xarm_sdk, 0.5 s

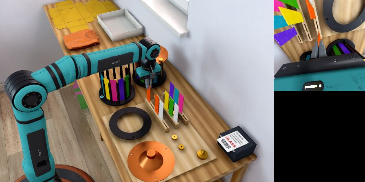R 685 27 151, 0 0 -100, -99 16 0, 2. Camera 84 -806 1072, 39 62 -68, 83 -56 -3
arm.set_servo_cartesian([685.1, 27.4, 150.8, -179.8, -0.2, -99.2])
arm.set_gripper_position(15)

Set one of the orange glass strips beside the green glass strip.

arm.set_servo_cartesian([685.2, 29.8, 213.7, -179.9, -0.2, -100.7])
arm.set_gripper_position(0)
